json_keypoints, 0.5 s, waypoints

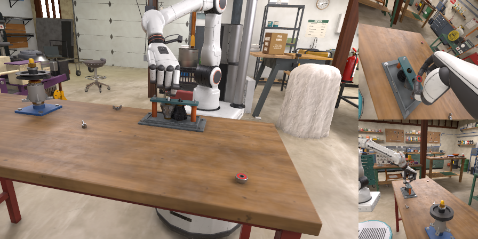R 515 9 107, 0 0 -100, 64 77 0, 11, tips 25 45 154, 25 89 156, 9 64 89, -15 61 79, -31 60 72. Base. Camera 1264 430 334, -84 -41 -35, -46 89 5
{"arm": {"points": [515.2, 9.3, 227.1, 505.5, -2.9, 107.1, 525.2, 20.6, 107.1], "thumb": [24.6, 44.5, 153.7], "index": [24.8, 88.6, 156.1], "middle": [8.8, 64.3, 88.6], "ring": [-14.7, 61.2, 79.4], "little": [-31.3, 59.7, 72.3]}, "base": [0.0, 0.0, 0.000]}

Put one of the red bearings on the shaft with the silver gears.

{"arm": {"points": [511.5, 7.8, 221.3, 510.2, 1.9, 101.1, 523.0, 17.2, 101.8], "thumb": [25.3, 52.3, 150.9], "index": [25.8, 80.6, 152.9], "middle": [8.8, 64.4, 88.5], "ring": [-14.6, 61.1, 79.4], "little": [-30.3, 59.2, 72.7]}, "base": [0.1, -0.1, 0.000]}
